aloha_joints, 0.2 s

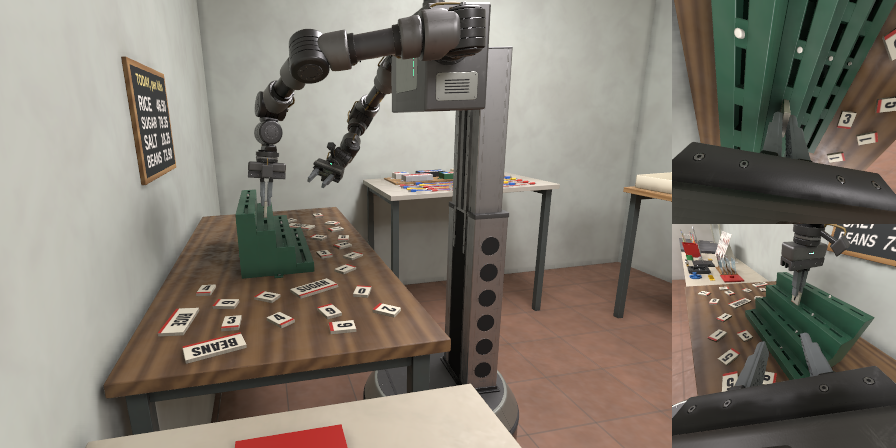R joints 26 60 -84 115 15 3 -161, 408 -170 195, 52 80 -29, 84 -42 34, 46. L joints 87 -8 -123 62 -62 4 -103, 584 37 172, 11 9 -99, -99 -5 -11, 7. Torso joints 920. Base. Camera 520 1291 419, -11 -96 -25, -99 13 -4
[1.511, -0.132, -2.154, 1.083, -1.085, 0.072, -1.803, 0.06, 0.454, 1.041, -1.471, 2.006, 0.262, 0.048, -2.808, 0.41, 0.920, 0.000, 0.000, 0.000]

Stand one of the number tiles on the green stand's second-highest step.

[1.499, -0.116, -2.146, 1.022, -1.063, 0.165, -1.871, 0.00, 0.453, 1.042, -1.471, 2.006, 0.263, 0.049, -2.808, 0.41, 0.920, 0.000, 0.000, 0.000]
